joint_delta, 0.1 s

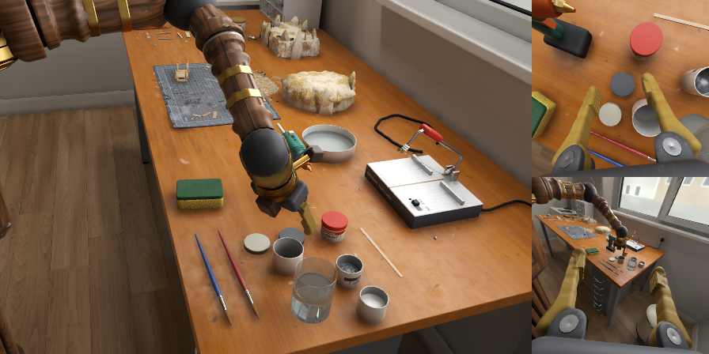R joints 138 43 19 117 55 -53 43, 421 -102 319, 6 100 -7, 99 -7 -8, 100. L joints 106 54 47 96 70 74 129, 483 453 64, 8 47 -88, 99 -17 0, 65. Torso joints 349. Camera 714 -181 608, -34 75 -57, 89 45 6

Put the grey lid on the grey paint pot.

R499500500500500500500500 L476495495473492473495500
